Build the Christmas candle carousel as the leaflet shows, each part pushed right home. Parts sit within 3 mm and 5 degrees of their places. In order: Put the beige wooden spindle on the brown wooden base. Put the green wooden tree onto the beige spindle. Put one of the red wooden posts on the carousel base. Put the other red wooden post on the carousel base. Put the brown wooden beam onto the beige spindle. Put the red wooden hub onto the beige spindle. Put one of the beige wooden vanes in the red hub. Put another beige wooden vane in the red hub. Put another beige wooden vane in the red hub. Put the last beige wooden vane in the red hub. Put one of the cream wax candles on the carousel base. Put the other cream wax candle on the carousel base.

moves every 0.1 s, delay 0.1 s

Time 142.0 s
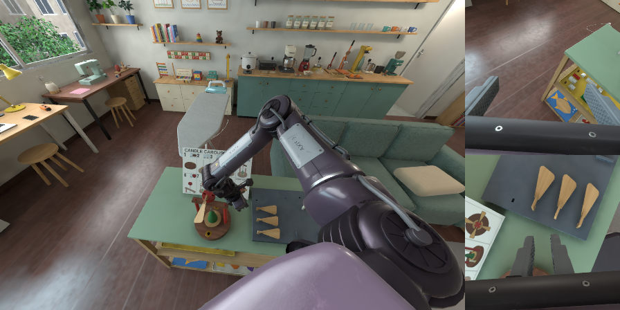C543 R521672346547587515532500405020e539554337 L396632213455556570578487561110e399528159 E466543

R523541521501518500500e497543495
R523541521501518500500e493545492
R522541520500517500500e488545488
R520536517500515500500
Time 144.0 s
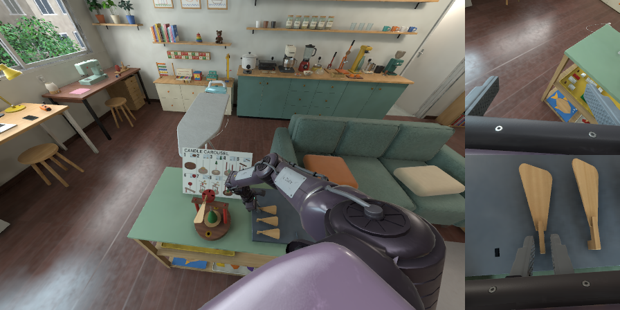C543 R541709359550586496492500400020e539590327 L396632213455556570578487561110e399528158 E466543

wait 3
R502500499
hold
R502500498
hold
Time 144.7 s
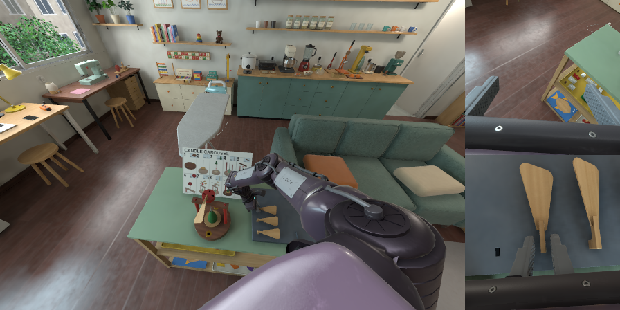C543 R541709359550587496492500400020e539590327 L396632213455556570578487561110e399528158 E466543

hold
R503500498500500500480
hold
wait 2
R503499498
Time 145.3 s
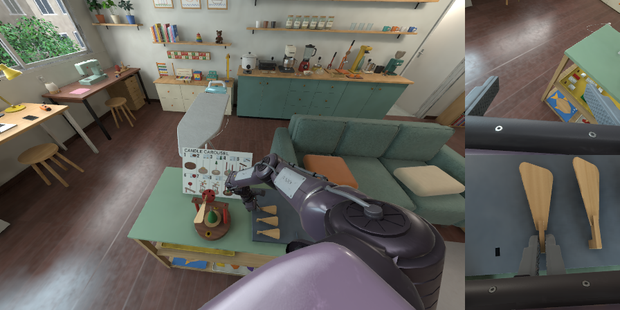C543 R541710359550586496492500400005e539590327 L396632213455556570578487561110e399528158 E466543

hold
R503498498
R502491499
R502481499500499500500
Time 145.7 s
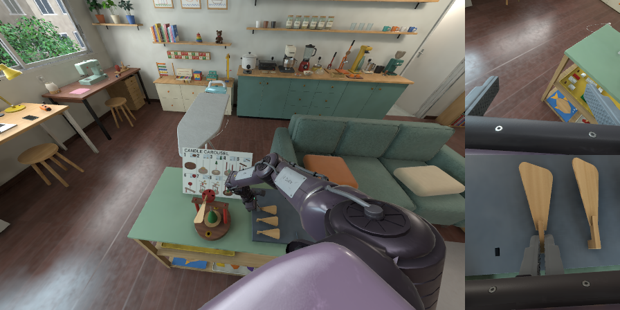C543 R541708359550587496492500400005e540589328 L396632213455556570578487561110e399528158 E466543

R500470499500498500500
R497461499500496500500
R489456497500491499500
R482455496499486499500
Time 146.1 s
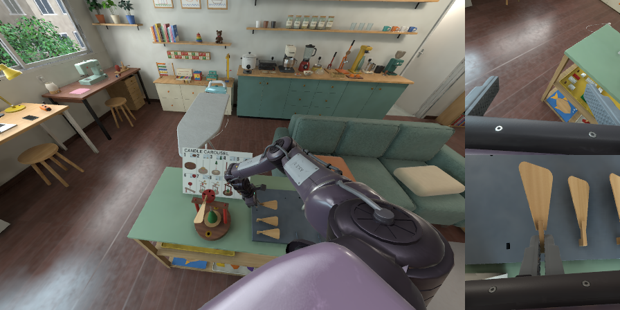C543 R538692359550587501500501400005e548575334 L396632212455556570578487561110e399528158 E466543

R477458496499483498500
R475462496500482498500
R474466496500481498500
R474468496500481499500e473482501
